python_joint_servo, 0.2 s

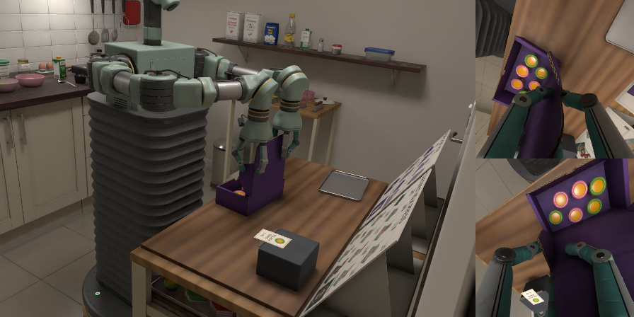R joints 94 20 -90 85 130 -112 65, 542 -75 986, -1 0 -100, 81 59 -1, 38, tips 0 -28 147, 21 16 146, -24 13 147. L joints 85 18 -74 81 131 -131 -9, 555 76 992, -1 0 -100, 48 88 0, 0, tips 0 8 146, 9 -4 147, -6 -2 145. Torso joints 366. Base. Camera 1152 -1024 1454, -54 76 -37, 80 60 8
right.servo_j([1.642, 0.350, -1.570, 1.483, 2.276, -1.958, 1.140])
right.gripper.move(0.038)
right.move_thumb(0.000, -0.028, 0.147)
right.move_index(0.021, 0.016, 0.146)
right.move_middle(-0.024, 0.013, 0.147)
left.servo_j([1.484, 0.308, -1.283, 1.416, 2.280, -2.293, -0.158])
left.gripper.move(0.000)
left.move_thumb(0.000, 0.008, 0.146)
left.move_index(0.009, -0.004, 0.147)
left.move_middle(-0.006, -0.002, 0.145)
torso.move(0.366)
base.move(0.000, 0.000, 0.000)

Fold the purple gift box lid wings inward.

right.servo_j([1.645, 0.316, -1.574, 1.465, 2.278, -1.952, 1.149])
right.move_thumb(0.000, -0.026, 0.147)
right.move_index(0.023, 0.014, 0.146)
right.move_middle(-0.024, 0.014, 0.147)
left.servo_j([1.485, 0.307, -1.283, 1.417, 2.281, -2.291, -0.156])
left.gripper.move(0.009)
left.move_thumb(0.000, -0.007, 0.136)
left.move_index(-0.014, 0.008, 0.131)
left.move_middle(0.012, 0.007, 0.132)
